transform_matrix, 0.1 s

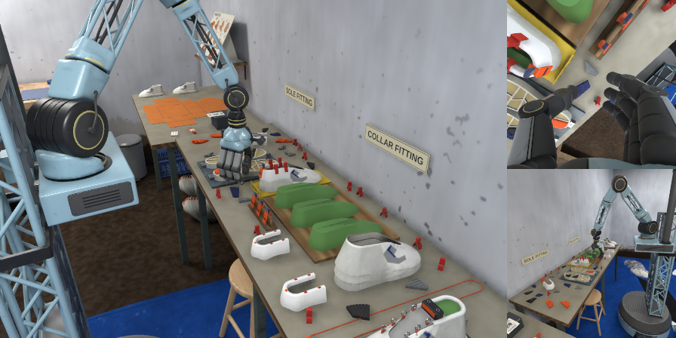R 557 135 111, 0 1 -100, -86 -51 0, 46, tips 0 -36 176, 30 34 178, 0 33 178, -30 34 178. Base. Camera 66 -983 717, 39 81 -44, 89 -45 -3
matrix: 0.506 -0.862 0.001 0.557 -0.862 -0.506 0.006 0.135 -0.004 -0.004 -1.000 0.111; gripper: 0.046; thumb: 0.000 -0.036 0.176; index: 0.030 0.034 0.178; middle: 0.000 0.033 0.178; ring: -0.030 0.034 0.178
base: 0.000 0.000 0.000

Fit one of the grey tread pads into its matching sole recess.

matrix: 0.472 -0.881 -0.006 0.557 -0.881 -0.472 -0.005 0.128 0.002 0.008 -1.000 0.110
